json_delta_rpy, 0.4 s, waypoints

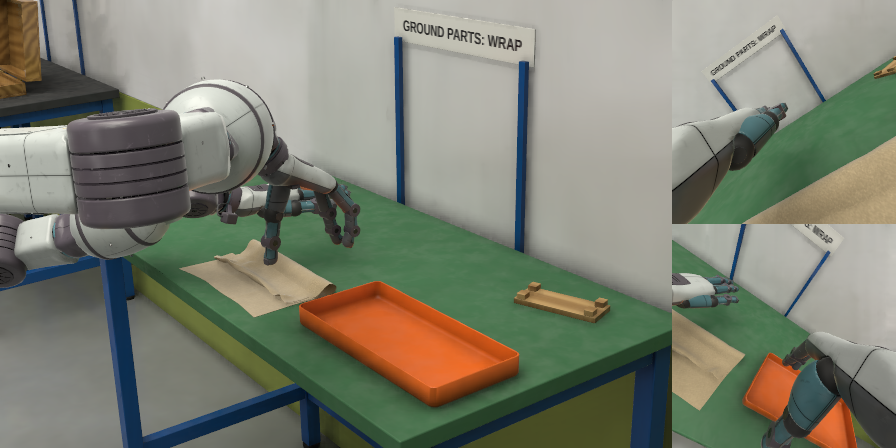R 675 -374 956, 0 -1 -100, 99 -12 0, 113, tips 21 -8 153, 33 123 156, 9 128 154. L 861 -118 842, 46 -7 -88, -88 11 -47, 35, tips 73 -128 92, 38 -177 119, 6 -189 125. Base. Camera -252 -1573 1536, 60 73 -34, 76 -65 -4

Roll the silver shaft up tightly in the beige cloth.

{"right": {"position": {"x": 0.2, "y": -0.2, "z": -0.2}, "grip": 0.70, "thumb": {"thumb_x": 0.0, "thumb_y": 18.2, "thumb_z": 0.5}, "index": {"index_x": 0.2, "index_y": -11.0, "index_z": -1.0}, "middle": {"middle_x": 0.0, "middle_y": -17.1, "middle_z": 0.0}}, "left": {"position": {"x": 6.1, "y": -12.7, "z": -62.5}, "rotation": {"roll": -0.1, "pitch": -0.1, "yaw": 0.0}, "grip": 0.29, "thumb": {"thumb_x": -0.9, "thumb_y": 0.6, "thumb_z": 0.8}, "index": {"index_x": -0.2, "index_y": -0.3, "index_z": 0.0}}, "base": {"forward": 0.1, "left": 0.0, "turn_left": 0.0}}
